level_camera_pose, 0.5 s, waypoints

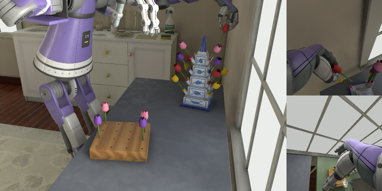R -20 95 594, 0 100 0, 73 0 -68, 96, tips 15 -12 123, 21 106 124, 4 106 125, -13 107 122. L 407 224 1351, -17 97 -19, -96 -13 24, 24, tips 15 -26 124, 24 -65 125, 6 -66 125, -10 -40 64. Base. Camera 622, 0 40 92, 100 -1 0
R495524398500600500573500432096t500500500i500500500m500500500r500500500 L602556588483597481404487524024t500500500i500500500m500500500r500500500 B500500500

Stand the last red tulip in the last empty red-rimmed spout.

L609581596482596480402484513022t501499501i500501500r500500501
